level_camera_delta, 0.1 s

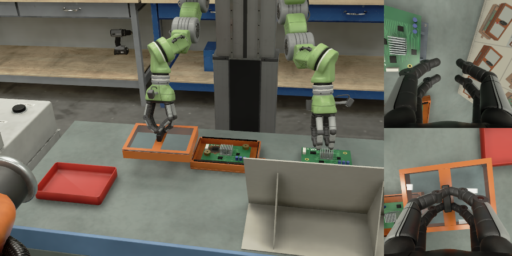R -145 781 1343, -8 93 -36, -96 3 27, 0, tips 18 -3 141, 18 7 144, -18 12 146, -18 -13 146. L 357 781 1217, 0 93 -36, -4 -35 -93, 28, tips 18 22 147, 18 -22 147, -18 -22 147, -18 22 147. Base. Camera 917, -3 50 86, 100 5 0

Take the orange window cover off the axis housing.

R460510528500501500500t500517489i500466475m500459471r500542471 L500500501500500500499i500501500r500500500 B500500500
